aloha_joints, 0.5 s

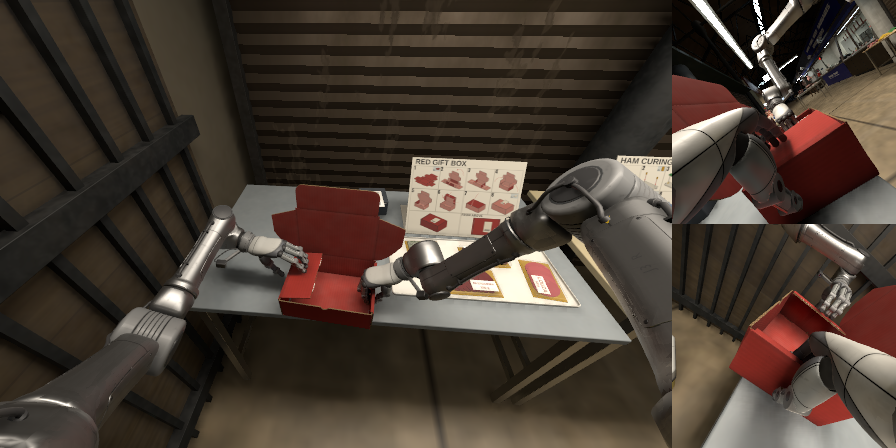R joints 85 36 -133 93 59 13 18, 587 -65 30, 1 7 -100, 8 99 7, 4, tips 17 39 134, 26 59 135, 6 59 135, -11 59 131. L joints 34 26 -6 65 99 -94 -83, 629 187 88, -6 -55 -83, 8 83 -56, 81, tips 11 -3 134, 25 -99 136, 6 -100 135, -11 -100 131. Torso joints 822. Base. Head 5 41. Camera 141 8 728, 75 6 -66, 8 -100 0
[0.596, 0.447, -0.105, 1.132, 1.725, -1.642, -1.456, 0.78, 0.011, -0.003, 0.134, 0.025, -0.099, 0.136, 0.006, -0.100, 0.135, -0.011, -0.100, 0.131, 1.479, 0.623, -2.325, 1.628, 1.036, 0.228, 0.321, 0.03, 0.017, 0.039, 0.134, 0.026, 0.059, 0.135, 0.006, 0.059, 0.135, -0.011, 0.059, 0.131, 0.822, 0.000, 0.000, 0.000, 0.082, 0.721]

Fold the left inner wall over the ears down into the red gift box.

[0.508, 0.467, -0.258, 1.512, 1.475, -1.526, -1.164, 0.69, 0.011, -0.012, 0.134, 0.025, -0.094, 0.136, 0.006, -0.098, 0.135, -0.011, -0.095, 0.131, 1.479, 0.622, -2.325, 1.627, 1.037, 0.228, 0.323, 0.00, 0.013, 0.068, 0.121, 0.023, 0.045, 0.129, 0.006, 0.049, 0.130, -0.012, 0.055, 0.129, 0.822, 0.000, 0.000, 0.000, 0.082, 0.721]
